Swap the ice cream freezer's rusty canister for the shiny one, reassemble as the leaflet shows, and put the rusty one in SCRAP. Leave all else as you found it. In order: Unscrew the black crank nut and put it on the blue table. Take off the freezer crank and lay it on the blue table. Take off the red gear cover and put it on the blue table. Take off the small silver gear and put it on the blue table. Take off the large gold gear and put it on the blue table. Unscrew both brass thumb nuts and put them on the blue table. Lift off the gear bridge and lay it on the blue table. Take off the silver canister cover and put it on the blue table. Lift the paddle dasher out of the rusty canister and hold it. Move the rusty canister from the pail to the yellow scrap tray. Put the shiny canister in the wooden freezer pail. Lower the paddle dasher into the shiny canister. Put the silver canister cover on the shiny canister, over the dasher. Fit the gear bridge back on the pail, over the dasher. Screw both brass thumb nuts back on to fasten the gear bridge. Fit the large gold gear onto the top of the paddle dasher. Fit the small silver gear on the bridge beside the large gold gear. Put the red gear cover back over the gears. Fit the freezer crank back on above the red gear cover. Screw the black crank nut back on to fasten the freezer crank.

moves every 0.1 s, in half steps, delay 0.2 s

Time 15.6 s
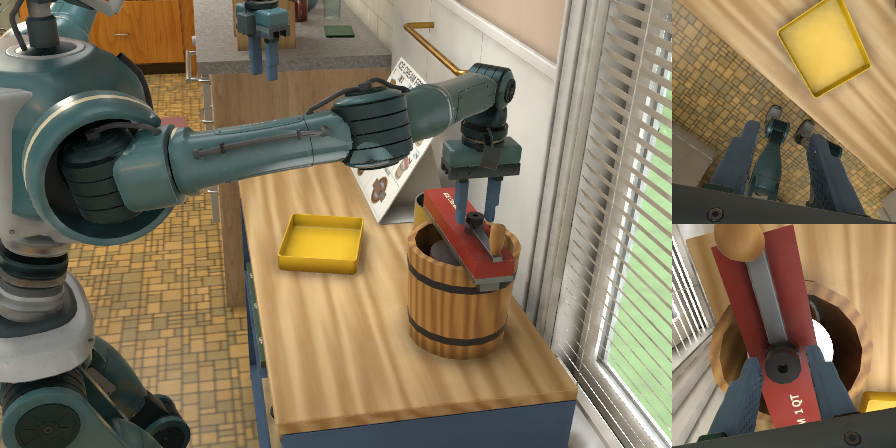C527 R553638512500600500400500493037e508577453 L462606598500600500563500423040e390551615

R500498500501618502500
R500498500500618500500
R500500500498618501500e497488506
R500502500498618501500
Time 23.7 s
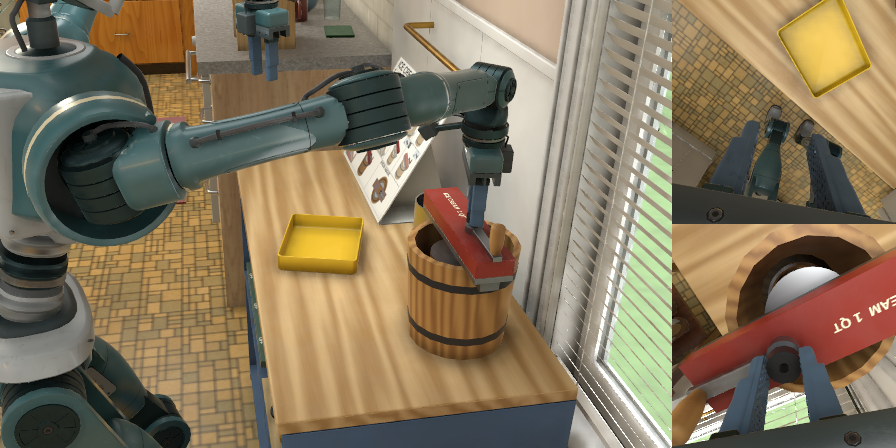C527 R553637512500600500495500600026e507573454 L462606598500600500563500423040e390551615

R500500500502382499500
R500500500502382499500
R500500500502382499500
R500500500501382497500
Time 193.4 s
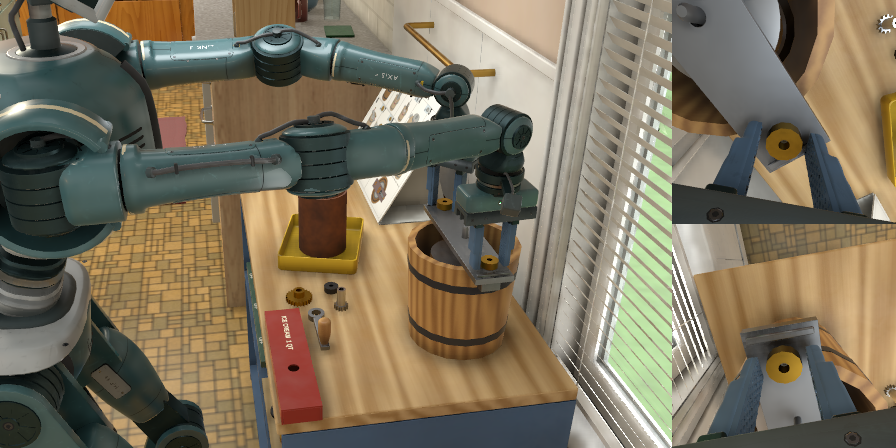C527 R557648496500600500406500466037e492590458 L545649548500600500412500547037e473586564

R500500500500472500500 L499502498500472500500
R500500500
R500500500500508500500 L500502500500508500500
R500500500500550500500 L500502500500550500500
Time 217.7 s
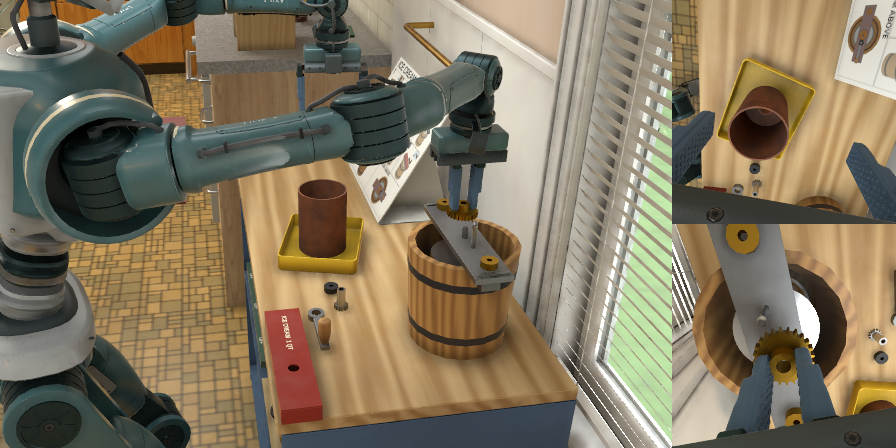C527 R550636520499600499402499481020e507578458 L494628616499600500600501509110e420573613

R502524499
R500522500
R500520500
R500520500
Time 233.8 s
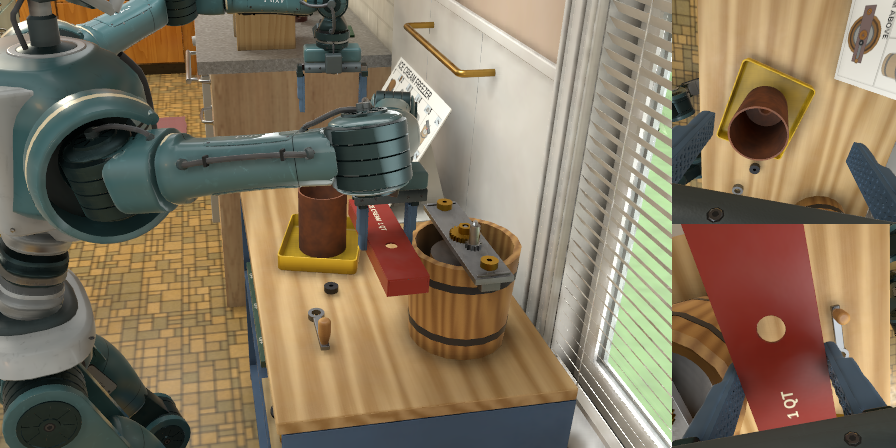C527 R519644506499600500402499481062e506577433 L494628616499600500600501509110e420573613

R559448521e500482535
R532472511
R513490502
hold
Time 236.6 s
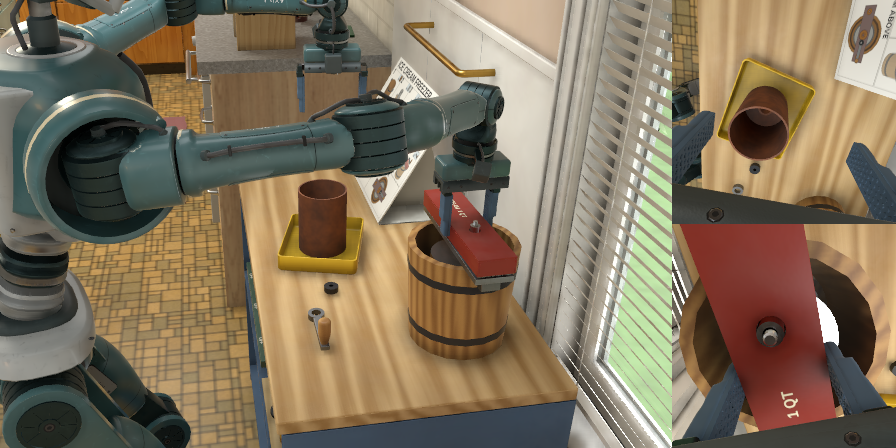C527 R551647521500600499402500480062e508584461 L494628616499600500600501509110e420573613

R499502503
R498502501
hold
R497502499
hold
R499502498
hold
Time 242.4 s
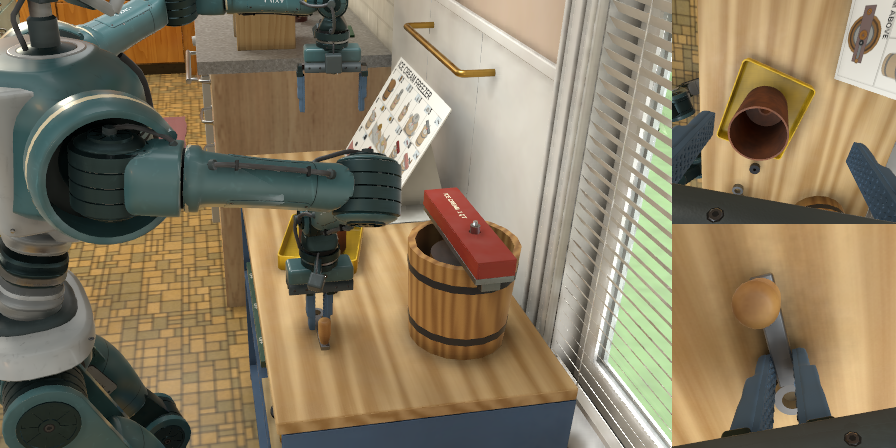C527 R491697523500600499402500481016e507602462 L494628616499600500600501509110e420573613

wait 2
R504470500
R511438498
R530418496e509444472
R547412493e508442470
R560410492
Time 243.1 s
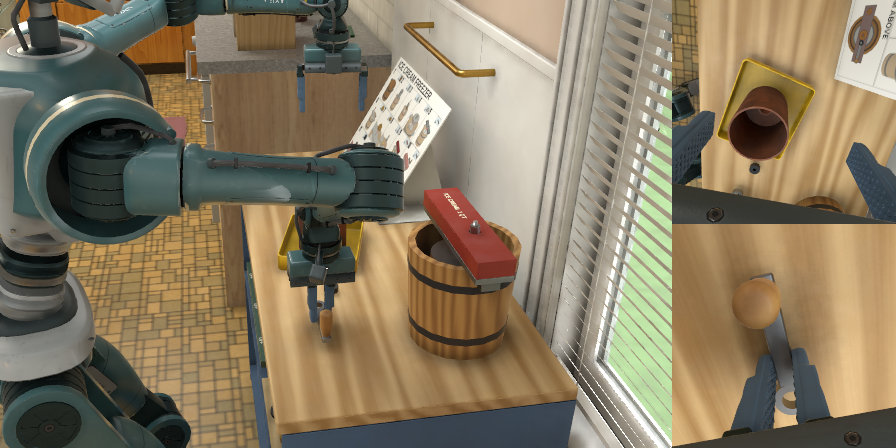C527 R492691523500600500402500482015e508598460 L494628616499600499600501509110e420573613

R562412491
R564412490497498499500
R564412490
R564414490
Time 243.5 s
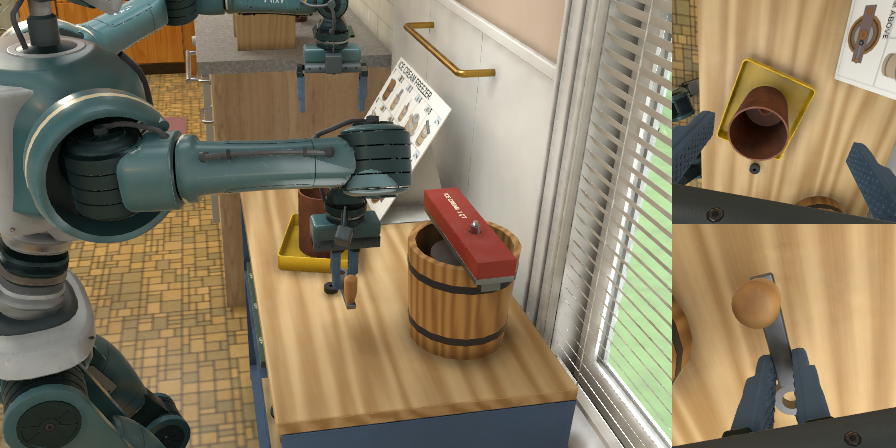C527 R503672521500600499402500481015e509587453 L494628616499600500600501509110e420573613

R567416491
R573420489
R579426488
R583434488499500498500
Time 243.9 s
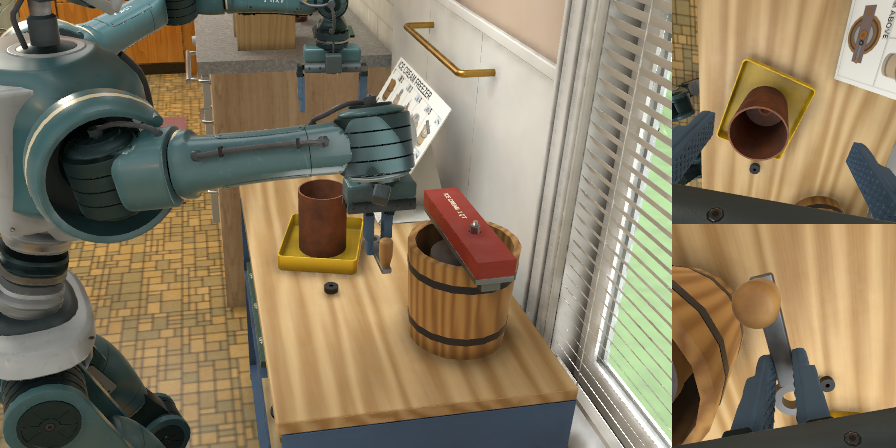C527 R517654518500600499402500481015e508579447 L494628616499600500600501509110e420573613

R588440487
R592444487
R594452486
R598472484499500498500
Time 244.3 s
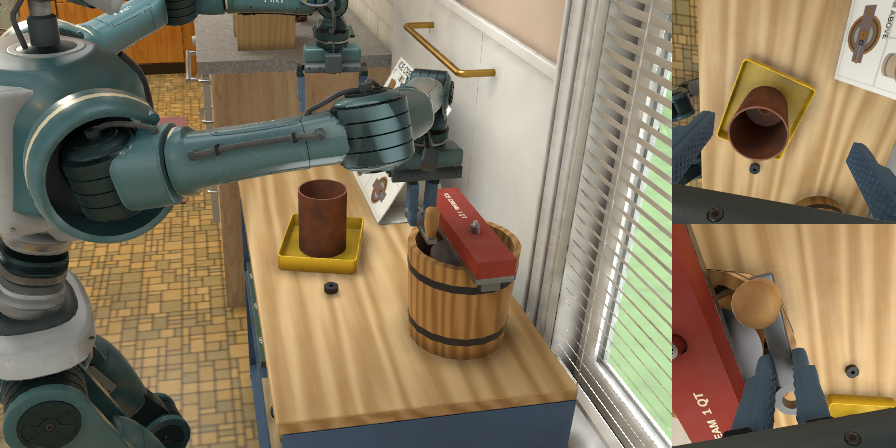C527 R534639515500600498402499481015e508575447 L494628616499600500600501509110e420573613

R602490484
R594502486498498497500
R576504487
R543502493
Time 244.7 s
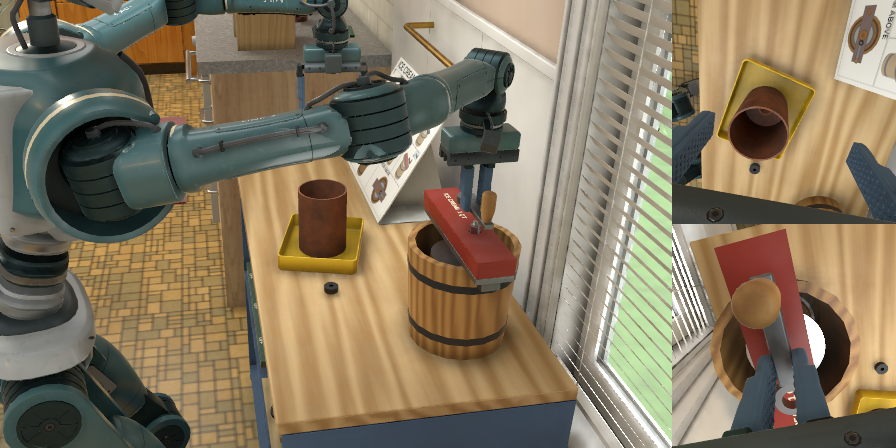C527 R554632512499600498402499481015e507576454 L494628616499600500600501509110e420573613

hold
R503500501
hold
hold
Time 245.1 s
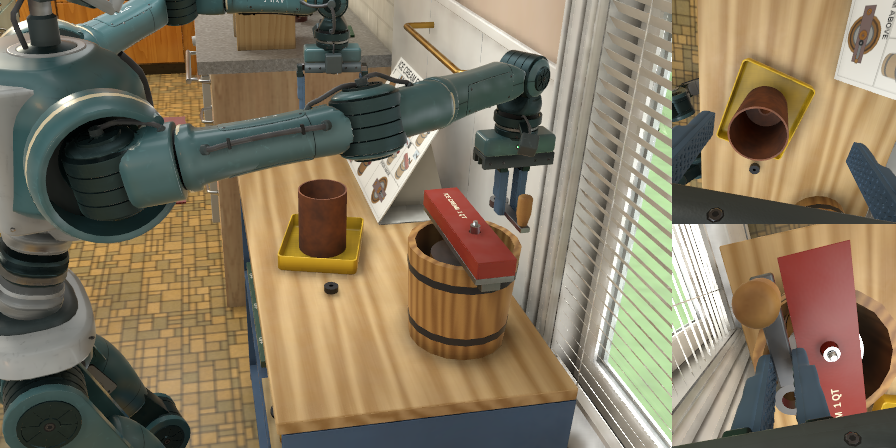C527 R564633510500600498402500480015e507579463 L494628616499600500600501509110e420573613

R498500501498500501500
hold
R486500492
R462500476
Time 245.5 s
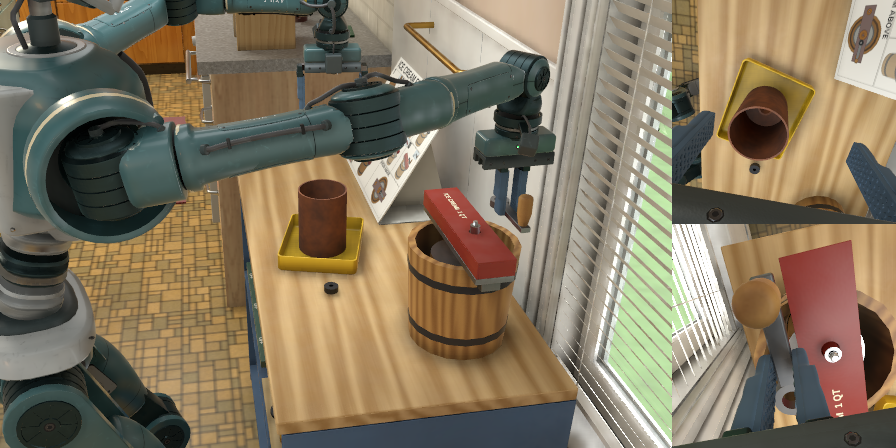C527 R565633510501600497402500480015e507579463 L494628616499600500600501509110e420573613

R450504467e506478415
R456520473e502488436
R470530485
R488528495
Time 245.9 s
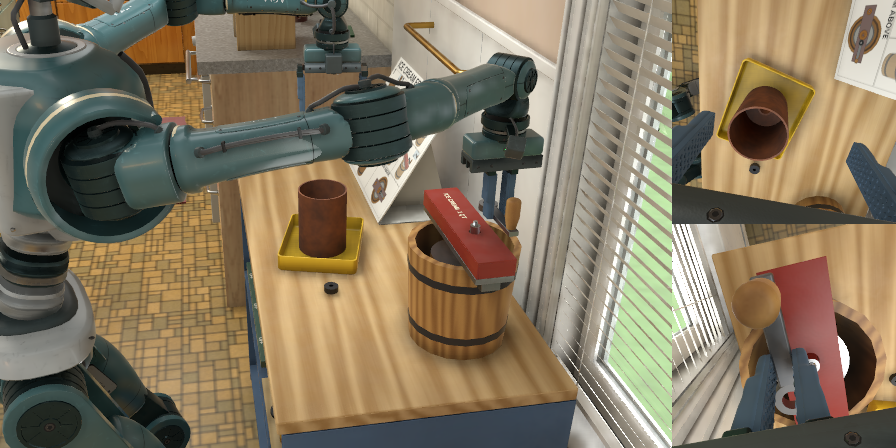C527 R558633506501600497402501480015e508576452 L494628616499600500600501509110e420573613

R497524499
R500524500
R499522498
R499524498
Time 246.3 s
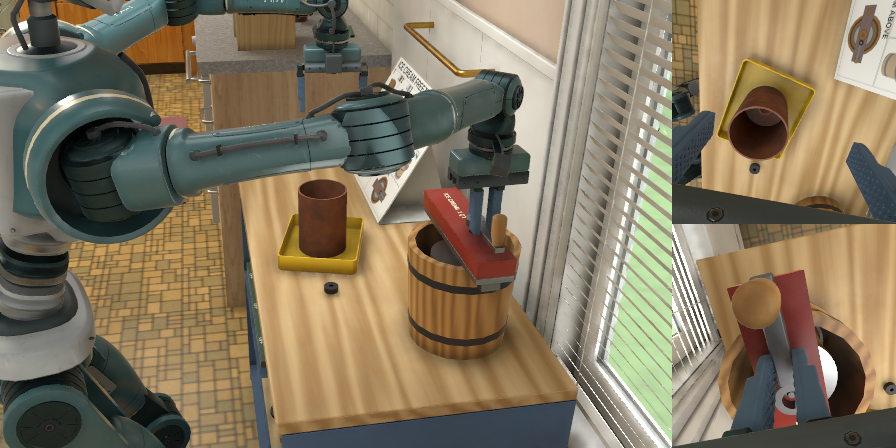C527 R555639505501600497402500480015e508577448 L494628616499600500600501509110e420573613

hold
R500518500497500502500
hold
hold
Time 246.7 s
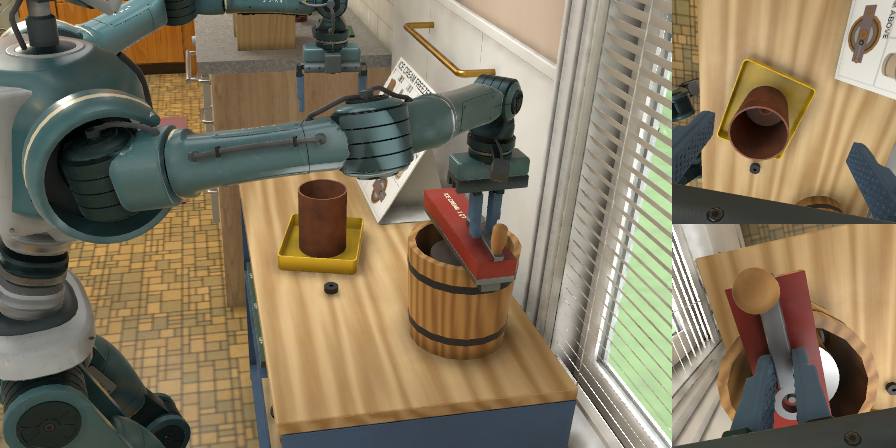C527 R555640504501600498402501480015e508578447 L494628616499600500600501509110e420573613

R500508500
R500502500
R502496499
R503492501
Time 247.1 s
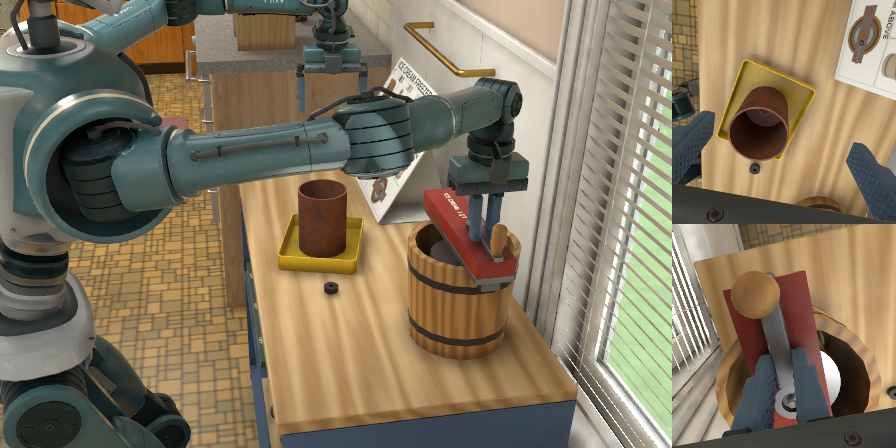C527 R555641504501600496402500480015e508579448 L494628616499600499600501509110e420573613

hold
R498496501
R497498502
hold
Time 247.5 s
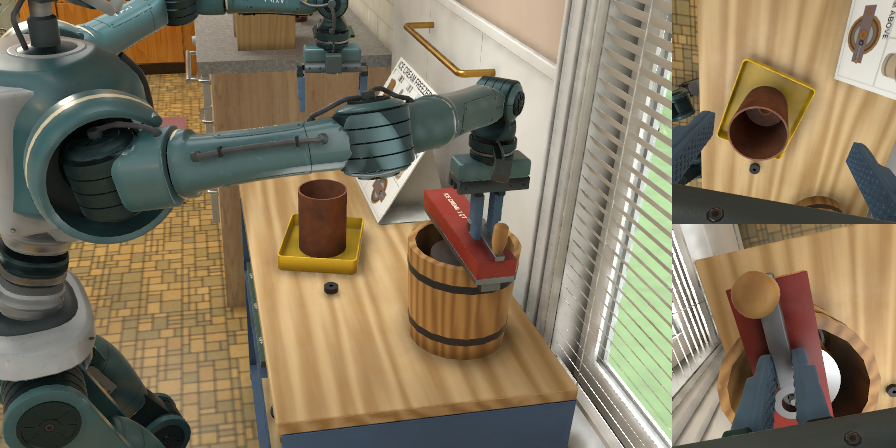C527 R555640504500600497402500480015e508578448 L494628616499600500600501509110e420573613

R497500499
hold
R499500498
R501498497
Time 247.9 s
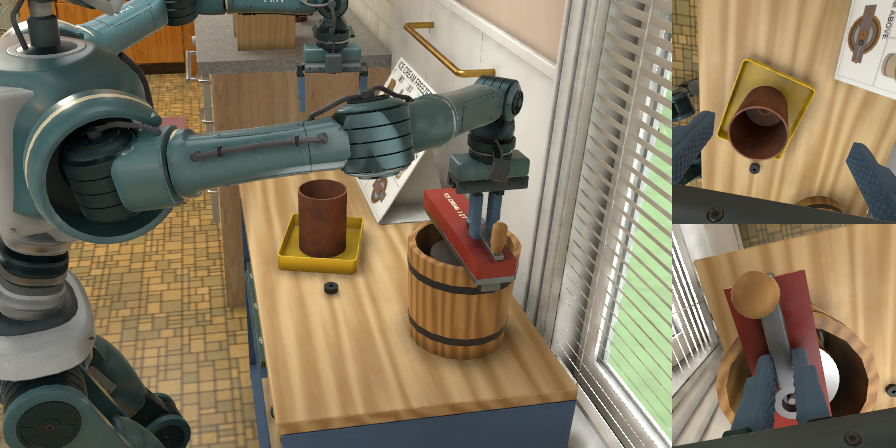C527 R554640505500600497402500480015e508578448 L494628616499600500600501509110e420573613

R502498499
R503500501
hold
hold
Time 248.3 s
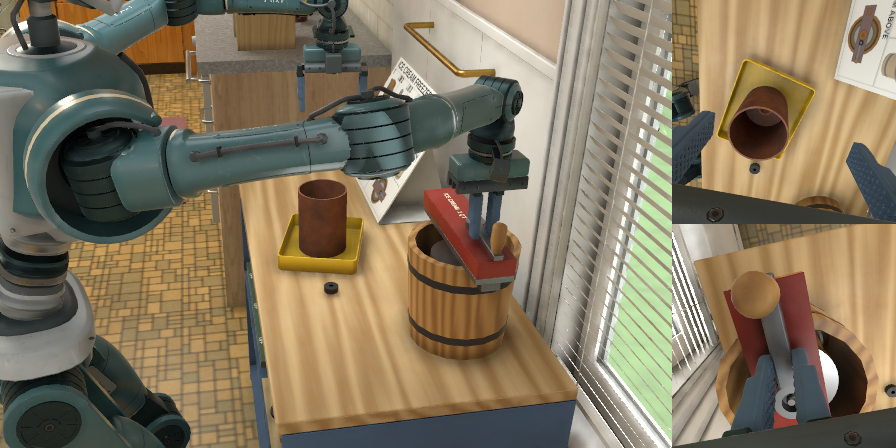C527 R555640504500600497402500480015e508578447 L494628616499600500600501509110e420573613

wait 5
R497498499
hold
hold
hold
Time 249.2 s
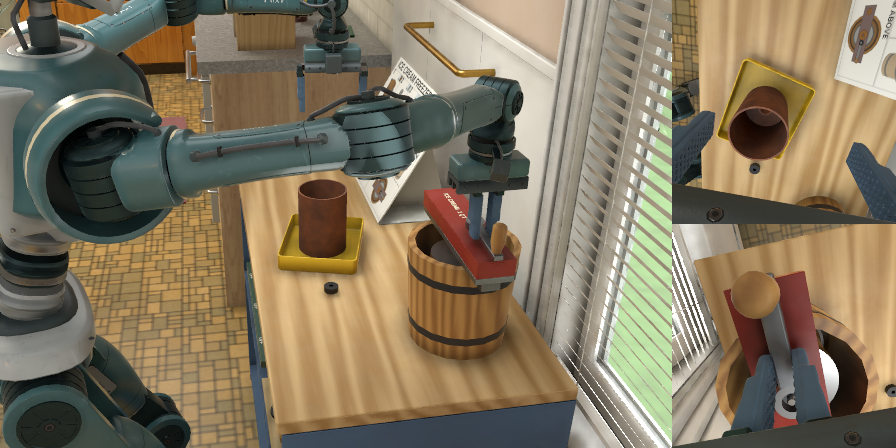C527 R554640504500600497402500480015e508578447 L494628616499600500600501509110e420573613

R500506500
R497510499
R497510499
hold
hold
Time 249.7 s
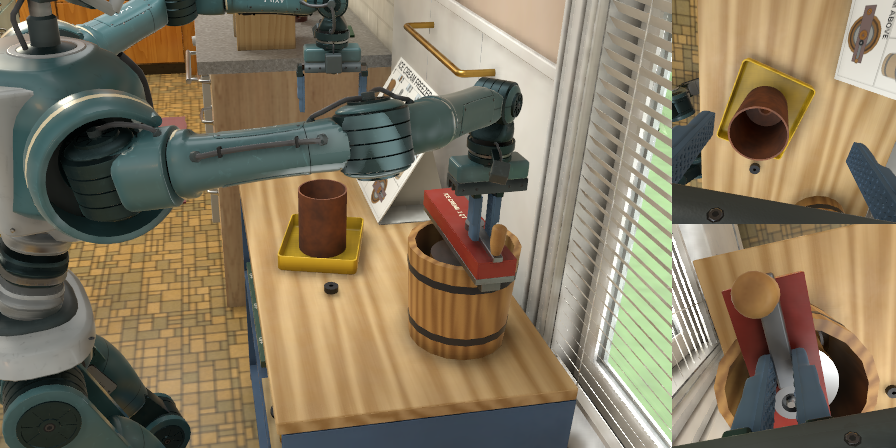C527 R554641504501600497402500480015e508579447 L494628616499600500600501509110e420573613

R498504501501500502517
hold
R500502500
hold
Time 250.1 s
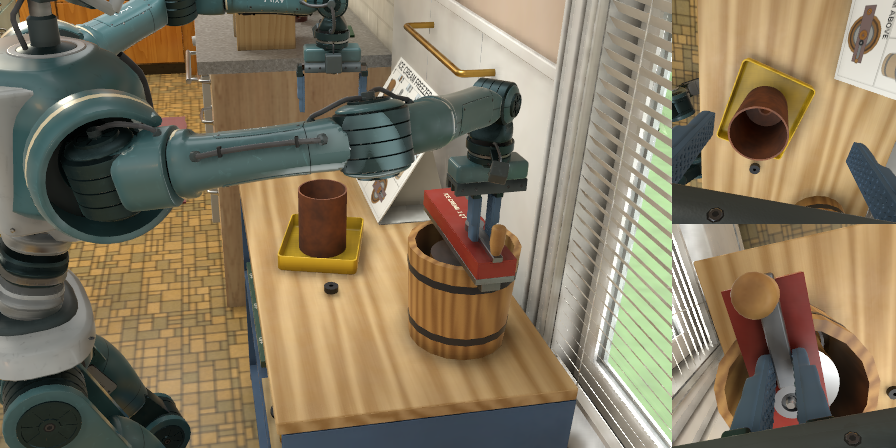C527 R554641504501600496402500480020e508579447 L494628616499600500600501509110e420573613

R497486502500498500500
R492458507500496500500
R478448518500488500500
R459466533501480502500
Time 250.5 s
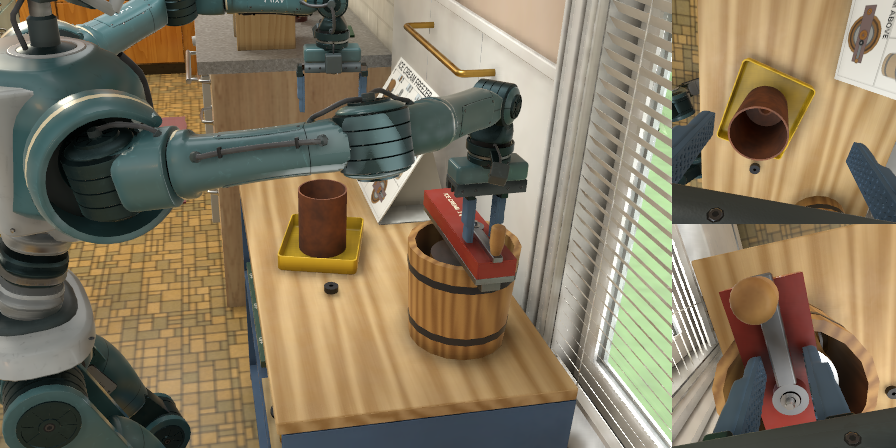C527 R554641504500600497402499480032e508578447 L494628616499600500600501509110e420573613

R443492545501472502503
R434504553501468502500
R427514557501466502500
R423528559501464502500e498500529
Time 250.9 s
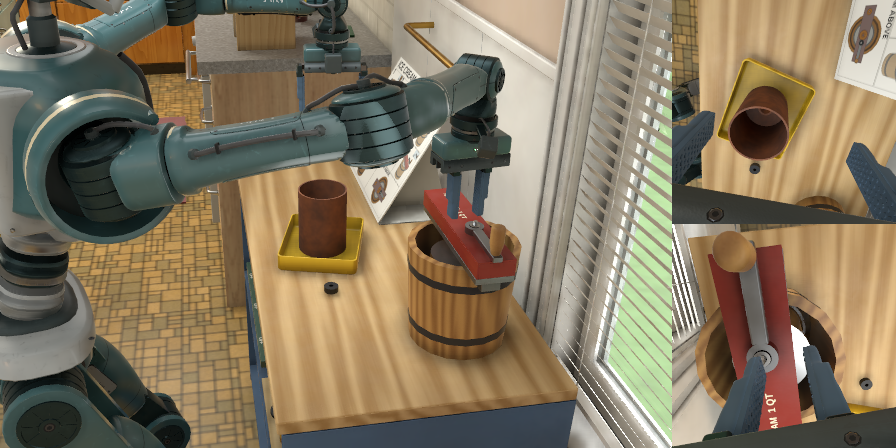C527 R546634511500600497406499467035e507575448 L494628616499600500600501509110e420573613

R425542558501464502500
R427552557501464502500
R431564552501466502500
R435572550501468502500
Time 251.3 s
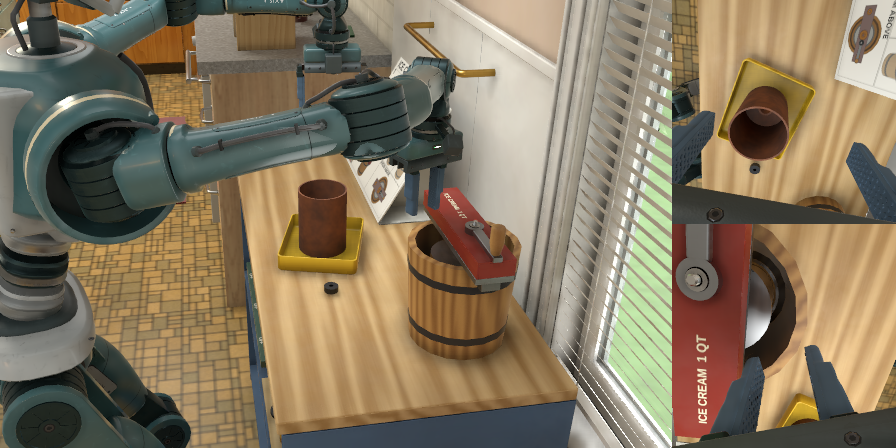C527 R531639523500600498417499444035e507575454 L494628616499600500600501509110e420573613

R438576548502470499503
R440578547502472499500
R442580544501472502500
R442582544501472502500
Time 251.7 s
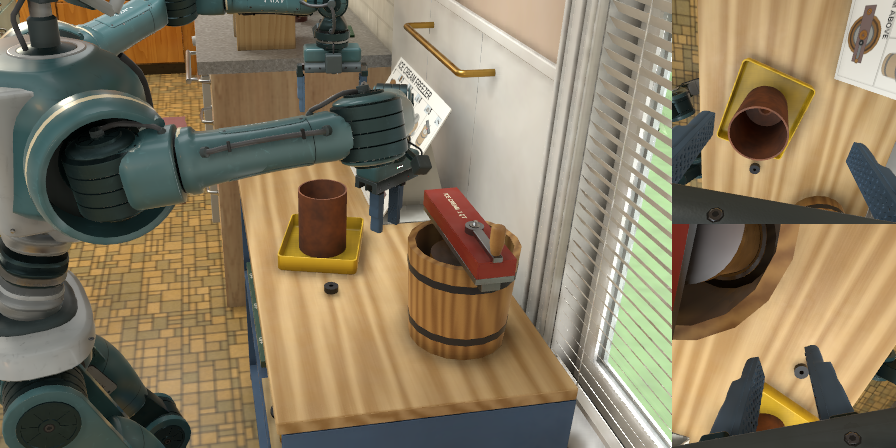C527 R518654534500600498433499426038e507582463 L494628616499600500600501509110e420573613

R443580545503472501500
R443580545503472501500
R447574541502474499503
R455564534502478499500
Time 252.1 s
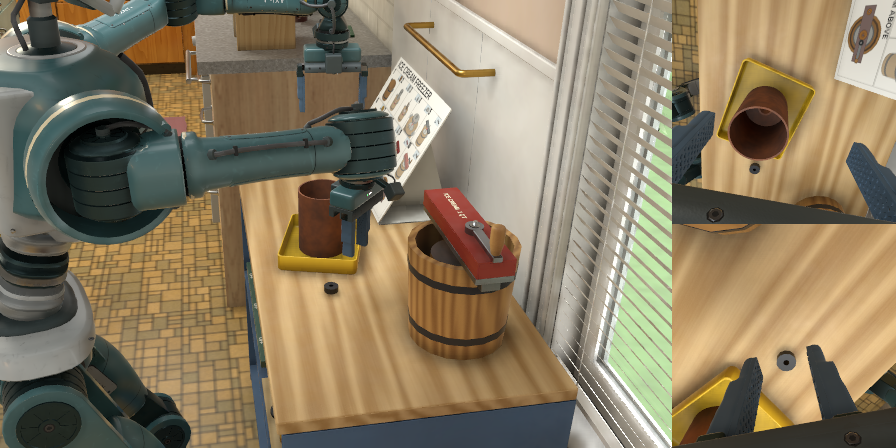C527 R506671544500600499450499413038e505592474 L494628616499600500600501509110e420573613

R468544524500486500500
R486520511500494500500
hold
hold
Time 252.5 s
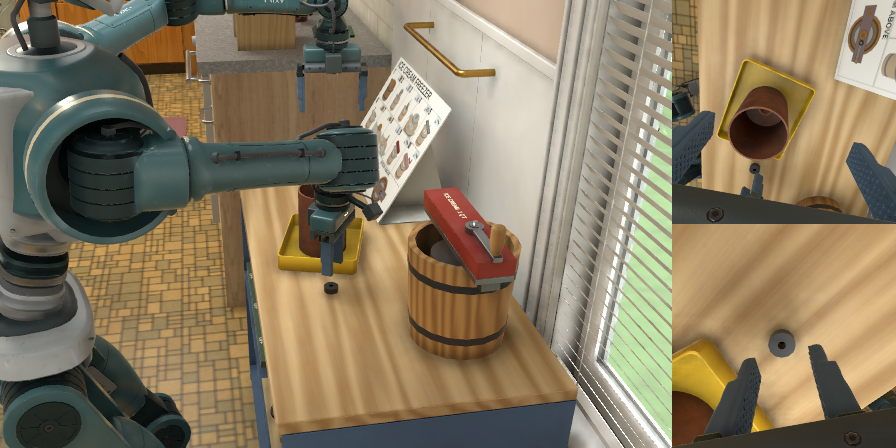C527 R496684551500600499464499407041e501600483 L494628616499600500600501509110e420573613

hold
R500500500
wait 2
R500528500
R501554502500498500500
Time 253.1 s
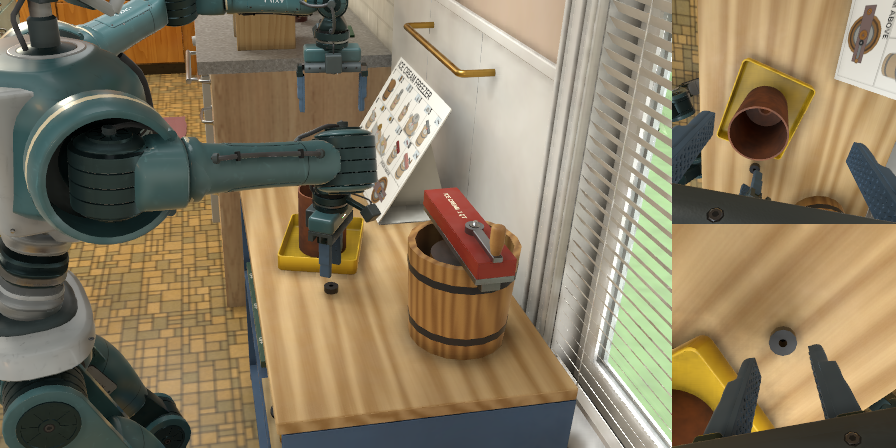C527 R496685552500600499465499406041e500601483 L494628616499600500600501509110e420573613

R500558500
R500544500
R500524500
R500510500
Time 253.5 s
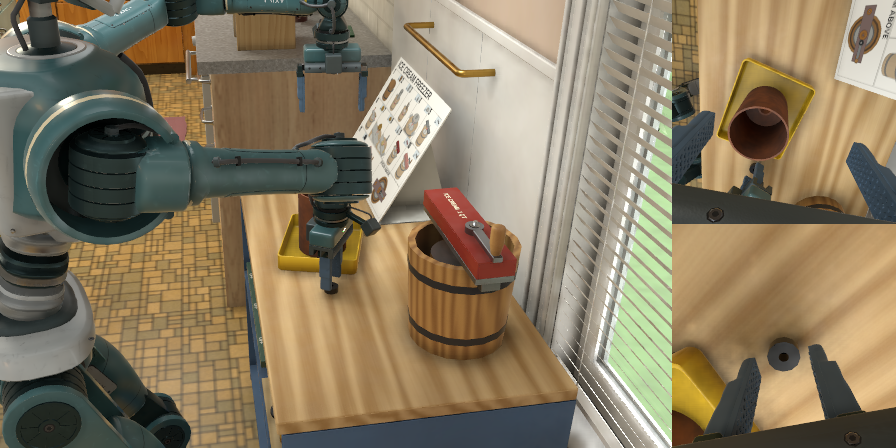C527 R496693552500600499465499406041e499606485 L494628616499600500600501509110e420573613

hold
R500500500500500500460
hold
hold
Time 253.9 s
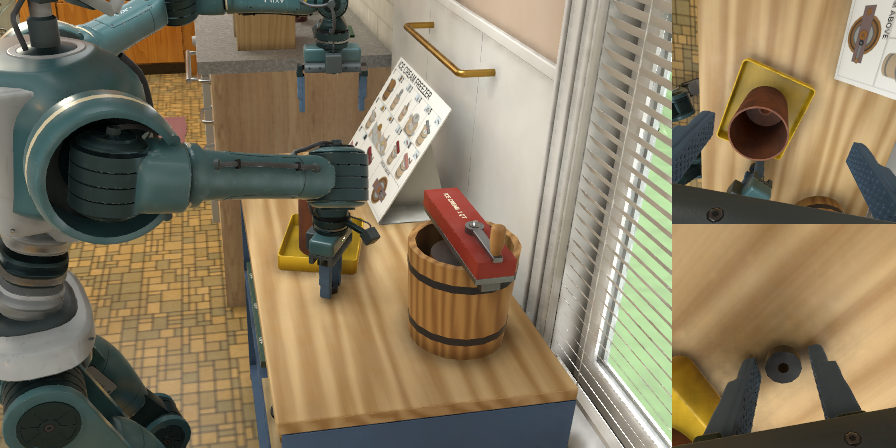C527 R496696552500600499465499406041e498608485 L494628616499600500600501509110e420573613

hold
hold
hold
hold
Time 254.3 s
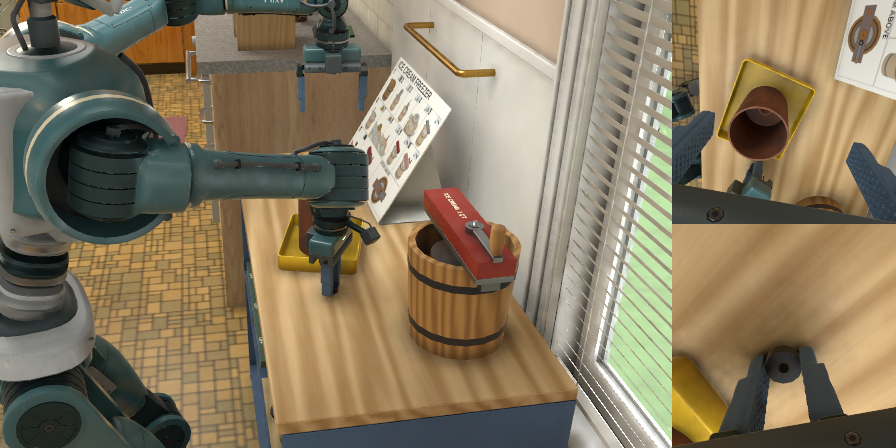C527 R496696552500600499465499406026e498608485 L494628616499600500600501509110e420573613

hold
R502468496500496500500
R508436490500488500500e519452482
R525418476501480502500
R539416460501474502500
R548414451500472500500
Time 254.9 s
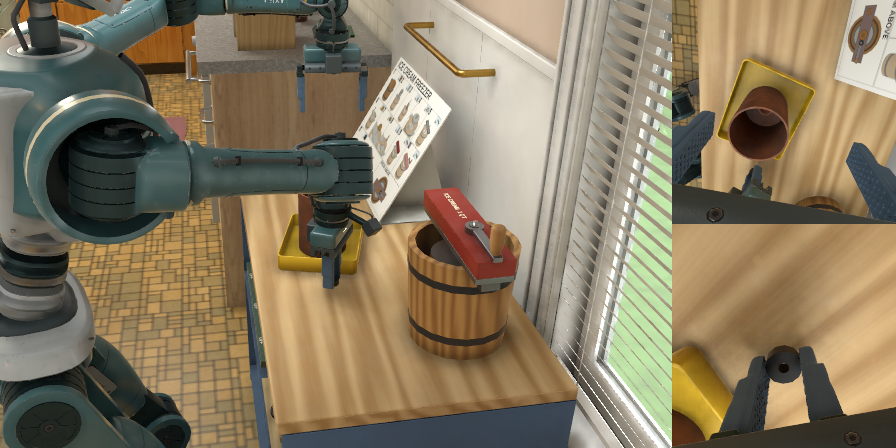C527 R497690551500600500469500405026e500603483 L494628616499600499600501509110e420573613

R548414448498472501500
R549416450498472501500
R549416450500472500500
R550416447500472500500
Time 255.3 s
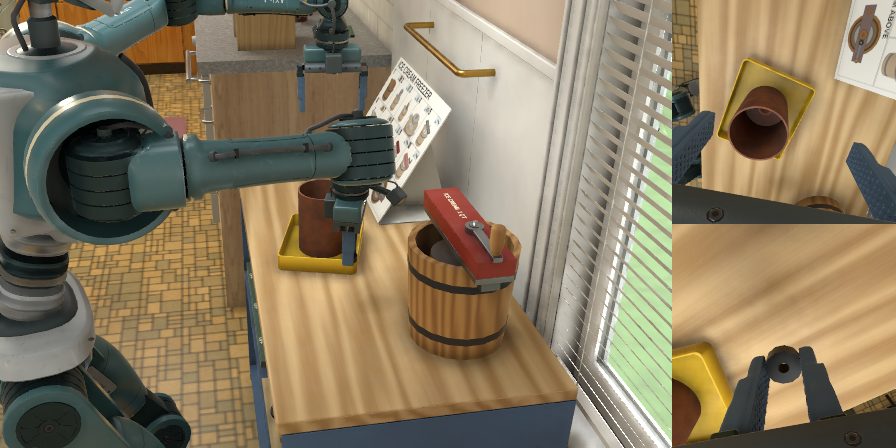C527 R506672541500600500488500401026e506592471 L494628616499600499600501509110e420573613

R553416448500472500500
R555424447498470501500
R555434444497468499500e500466449
R558444440499466498500
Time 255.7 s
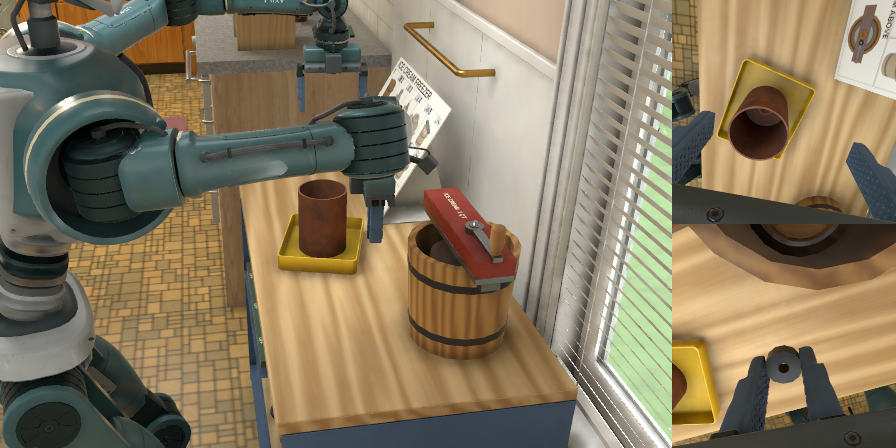C527 R516654530500600500509500400026e508583457 L494628616499600499600501509110e420573613

R559450439500464500500
R560456437500462500500
R561458438500462500500
R555464444499466498500
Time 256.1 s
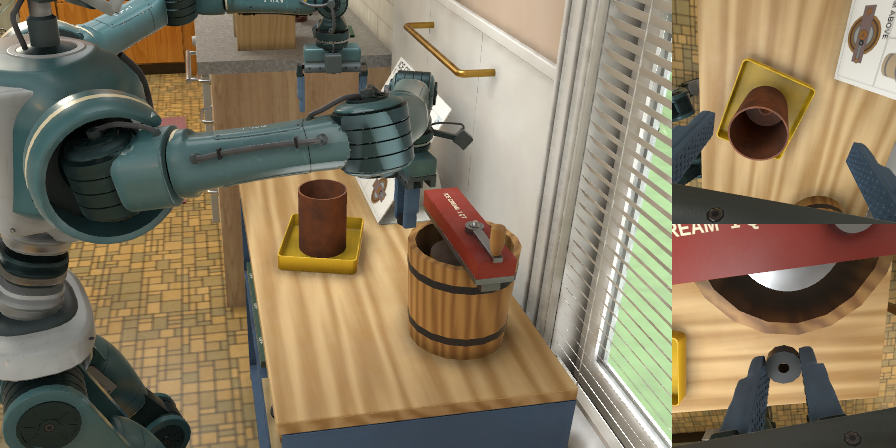C527 R528641518500600500533500406026e508578446 L494628616499600500600501509110e420573613

R545468455499472498500
R526480473500482500500
hold
hold
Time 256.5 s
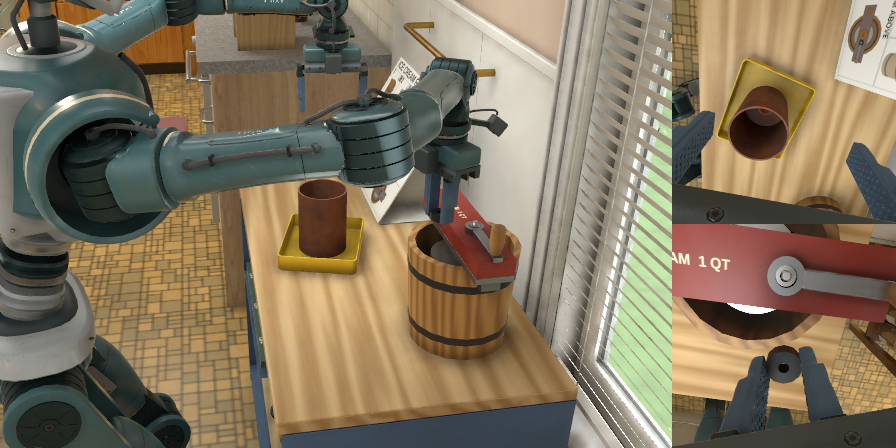C527 R539633506500600500555500417026e507576438 L494628616499600500600501509110e420573613

R500502500
hold
hold
R523500512
R548500525499500498500
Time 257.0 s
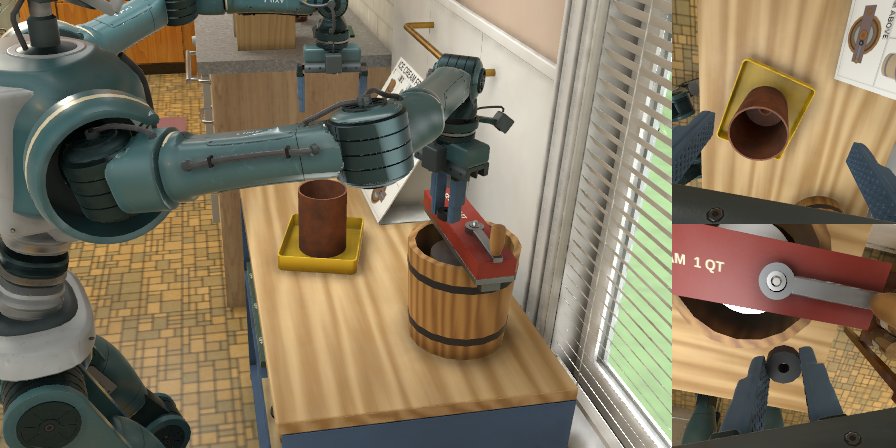C527 R540632505499600500558500418026e507576438 L494628616499600500600501509110e420573613

R560504534
R560508534
R539516523
R517520509
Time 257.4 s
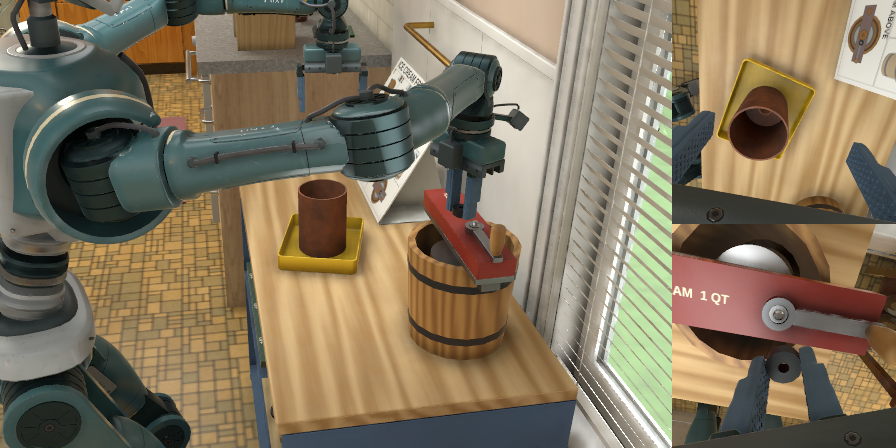C527 R548633509499600499558500418026e508577446 L494628616499600500600501509110e420573613

R503522501
R500520500
hold
R502506499
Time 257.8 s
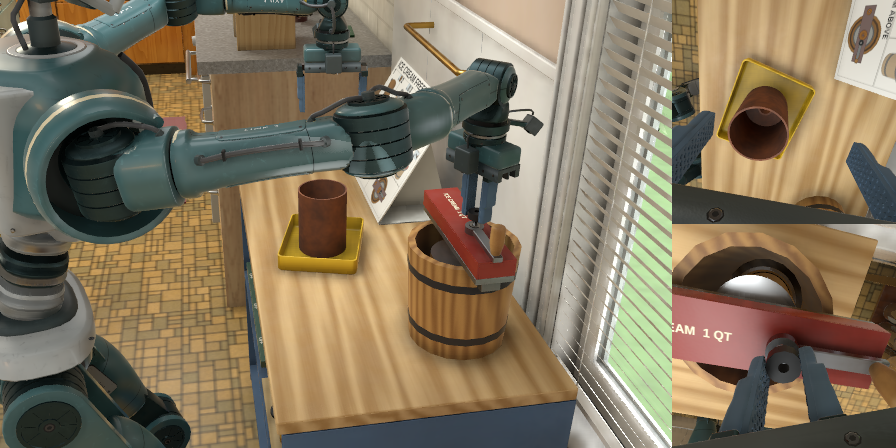C527 R553636512500600499558499418026e508580452 L494628616499600500600501509110e420573613

hold
hold
R502506499500546500500e498490501
R502506499500590500500
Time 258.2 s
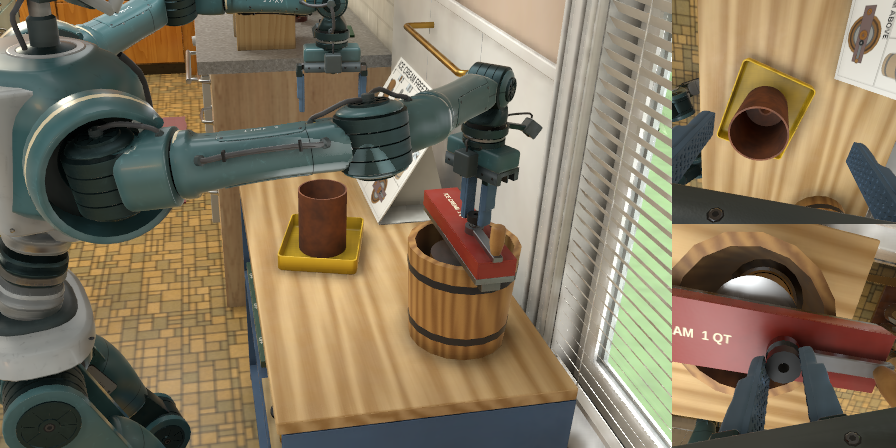C527 R553637512500600499558499418026e508580452 L494628616499600500600501509110e420573613

R502506499500610500500
R501506497500612500500
R501504497500612500500
R501504497500612500500
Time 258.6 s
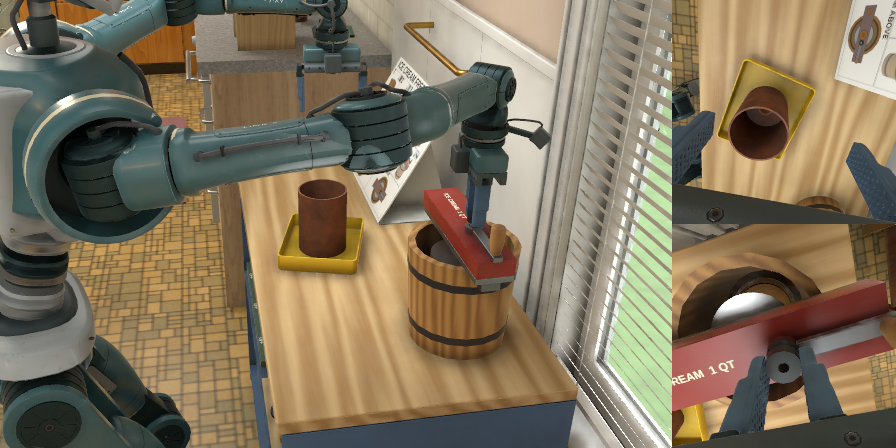C527 R553637512500600499501499400026e508579452 L494628616499600500600501509110e420573613

R501504497500614500500
R501504497500612500500
R501504497500612500500
R500504496500612500500e499488503
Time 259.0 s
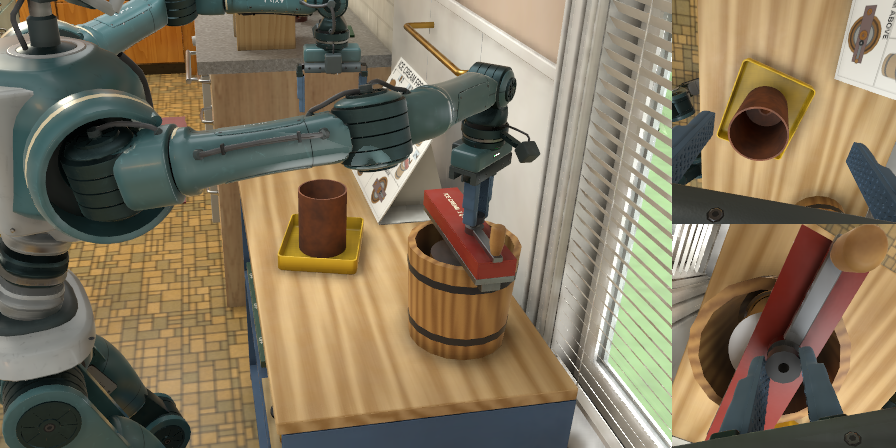C527 R553637512500600499429500430026e508578452 L494628616499600499600501509110e420573613

R500504496500612500500
R500504496500614500500
R500504496500612500500
R500504496500612500500
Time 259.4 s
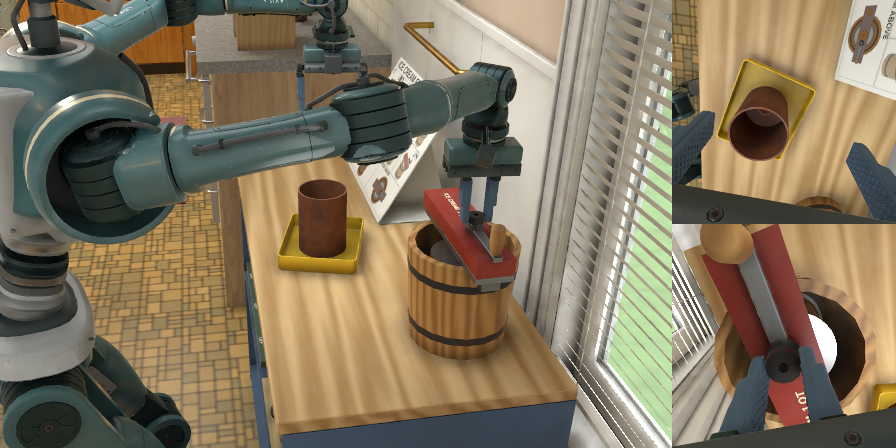C527 R553637512500600500400500502026e507576453 L494628616499600499600501509110e420573613

R500504496498612501500
R498504497498614501500
R498504497498614501500
R498504497498612501500e496486505
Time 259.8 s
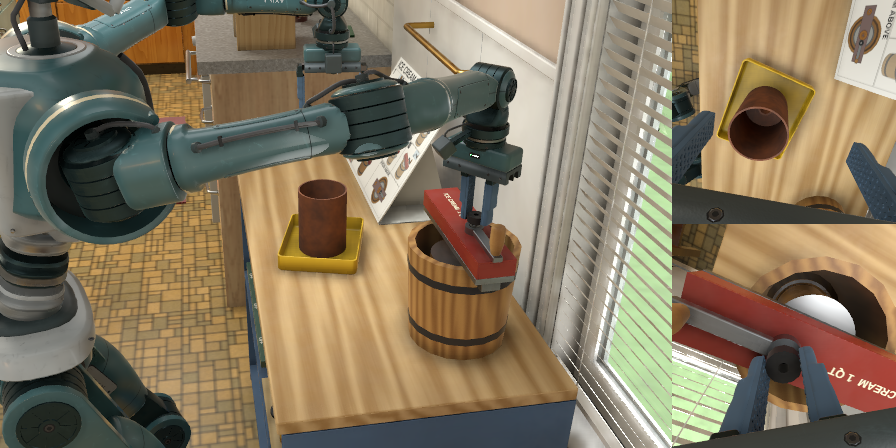C527 R553637512500600500432500573026e507575453 L494628616499600499600501509110e420573613

R498504497498612501500
R498502497500612500500
R498502497501612502500
R496502498501612502500
